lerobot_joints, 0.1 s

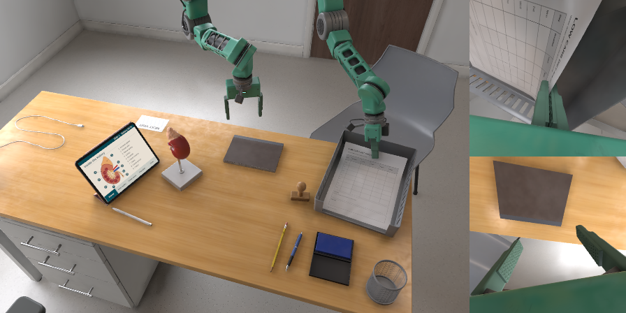R joints -8 -55 34 126 130 134 152, 215 -205 137, 0 0 -100, -24 -97 0, 104. L joints -8 -26 49 67 155 77 34, 498 176 30, 42 -1 -91, -66 69 -31, 2. Torso joints 328. Base. Camera 1191 -540 1013, -66 20 -73, 33 94 -5
{"right_j1.pos": -8.2, "right_j2.pos": -55.2, "right_j3.pos": 34.3, "right_j4.pos": 126.5, "right_j5.pos": 130.3, "right_j6.pos": 134.1, "right_j7.pos": 152.4, "right_grip.pos": 100, "left_j1.pos": -8.1, "left_j2.pos": -26.3, "left_j3.pos": 48.6, "left_j4.pos": 67.2, "left_j5.pos": 155.4, "left_j6.pos": 76.7, "left_j7.pos": 33.8, "left_grip.pos": 2, "t1.pos": 328.1, "forward.pos": 0.0, "left.pos": 0.0, "turn_left.pos": 0.0}

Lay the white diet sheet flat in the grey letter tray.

{"right_j1.pos": -8.2, "right_j2.pos": -55.2, "right_j3.pos": 34.3, "right_j4.pos": 126.5, "right_j5.pos": 130.3, "right_j6.pos": 134.0, "right_j7.pos": 152.5, "right_grip.pos": 100, "left_j1.pos": -8.2, "left_j2.pos": -26.3, "left_j3.pos": 48.6, "left_j4.pos": 67.2, "left_j5.pos": 155.3, "left_j6.pos": 76.8, "left_j7.pos": 33.7, "left_grip.pos": 20, "t1.pos": 328.1, "forward.pos": 0.0, "left.pos": -0.1, "turn_left.pos": 0.0}
